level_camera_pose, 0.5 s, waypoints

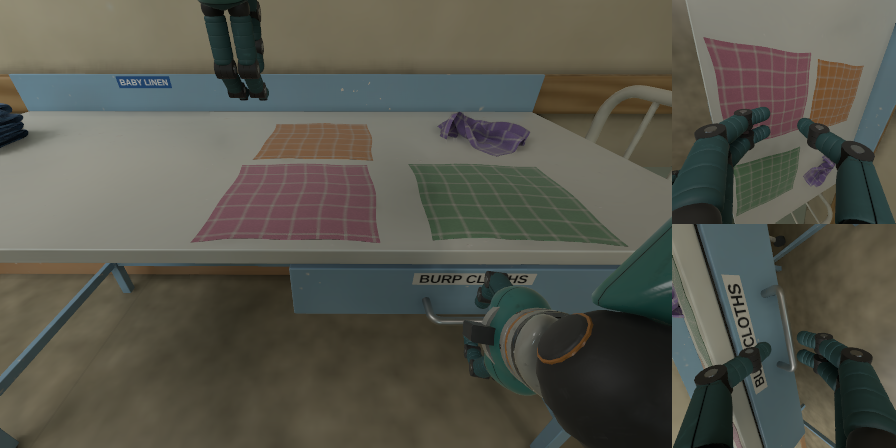R 182 313 245, 17 69 71, -14 73 -67, 28, tips 0 -23 146, 12 22 147, -12 22 147. L -98 57 399, 0 88 48, 0 -48 88, 30, tips 0 24 145, 12 -23 147, -12 -23 147. Base. Head 0 34. Camera 1057, 0 56 83, 100 0 0
R545578311517569571486573433028t500500500i500500500m500500500 L476514350500588548500452588030t500500500i500500500m500500500 B500500500 E500500

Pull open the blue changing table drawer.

R548589320517569571486572432028 Li500499500m500499500 E500499
